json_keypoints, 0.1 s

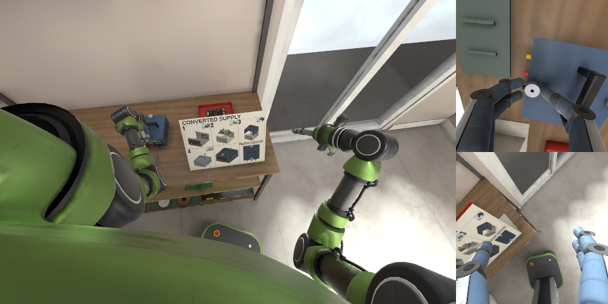R 523 -161 1239, 42 6 -91, -18 -97 -14, 126, tips 0 -75 146, 12 74 147, -12 74 147. L 454 615 972, -7 -5 -100, 89 46 -9, 27, tips 0 23 145, 12 -21 146, -12 -22 146. Base. Camera 93 22 1824, 43 15 -89, 33 -94 0
{"right": {"points": [472.1, -168.1, 1347.3, 535.8, -90.4, 1249.1, 509.3, -232.5, 1228.1], "thumb": [0.0, -74.9, 145.6], "index": [11.5, 73.7, 146.7], "middle": [-11.5, 73.7, 146.7]}, "left": {"points": [462.7, 620.7, 1092.0, 474.7, 625.9, 970.4, 433.1, 604.4, 974.4], "thumb": [0.0, 22.5, 145.1], "index": [11.5, -21.4, 146.4], "middle": [-11.5, -21.6, 146.1]}, "base": [0.0, 0.0, 0.000]}

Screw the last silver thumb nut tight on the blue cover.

{"right": {"points": [472.0, -168.0, 1347.3, 535.7, -90.2, 1249.2, 509.2, -232.3, 1228.1], "index": [11.5, 73.6, 146.8], "middle": [-11.5, 73.6, 146.8]}, "left": {"points": [462.9, 620.5, 1091.3, 475.3, 629.6, 970.0, 436.8, 603.0, 973.1], "thumb": [0.0, 22.2, 145.2], "index": [11.5, -21.5, 146.4], "middle": [-11.5, -21.7, 146.1]}, "base": [0.1, 0.1, 0.000]}
